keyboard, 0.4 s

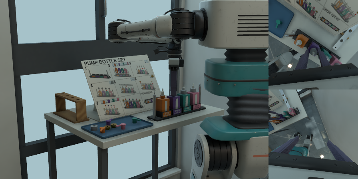R 575 45 1566, 0 100 0, 99 0 12, 128. L 188 352 1606, 0 100 0, 14 0 99, 39. Base. Camera 465, 0 21 98, 100 0 0

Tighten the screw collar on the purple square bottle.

L> q10 x39
